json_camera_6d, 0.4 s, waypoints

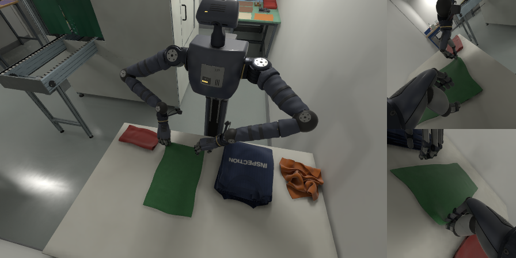R -154 85 1142, 1 66 75, 13 75 -65, 0, tips 15 39 125, 23 52 126, 4 52 126, -12 47 121, -28 49 109. L 58 122 1054, -14 63 77, 98 21 0, 41, tips 15 -19 124, 21 -75 125, 4 -75 125, -13 -75 122, -27 -77 109. Base. Camera 1767, -1 -66 -75
{"right": {"position": [-0.154, 0.085, 1.142], "rotation": [0.992, -0.099, 0.079, 0.126, 0.747, -0.653], "gripper": 0.000, "thumb": [0.015, 0.039, 0.125], "index": [0.023, 0.052, 0.126], "middle": [0.004, 0.052, 0.126], "ring": [-0.012, 0.047, 0.121], "little": [-0.028, 0.049, 0.109]}, "left": {"position": [0.058, 0.122, 1.054], "rotation": [0.162, -0.750, 0.641, 0.977, 0.213, 0.002], "gripper": 0.041, "thumb": [0.015, -0.019, 0.124], "index": [0.021, -0.075, 0.125], "middle": [0.004, -0.075, 0.125], "ring": [-0.013, -0.075, 0.122], "little": [-0.027, -0.077, 0.109]}, "base": [0.000, 0.000, 0.000]}

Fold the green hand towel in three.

{"right": {"position": [-0.154, 0.084, 1.142], "rotation": [0.992, -0.099, 0.079, 0.127, 0.747, -0.653], "gripper": 0.000, "thumb": [0.020, 0.075, 0.106], "index": [0.018, 0.030, 0.116], "middle": [0.005, 0.041, 0.120], "ring": [-0.012, 0.047, 0.121], "little": [-0.028, 0.049, 0.109]}, "left": {"position": [0.057, 0.110, 1.064], "rotation": [-0.042, -0.760, 0.648, 0.999, -0.050, 0.005], "gripper": 0.041, "thumb": [0.015, -0.019, 0.124], "index": [0.021, -0.075, 0.125], "middle": [0.004, -0.074, 0.126], "ring": [-0.013, -0.074, 0.122], "little": [-0.028, -0.076, 0.109]}, "base": [0.000, 0.000, -0.001]}
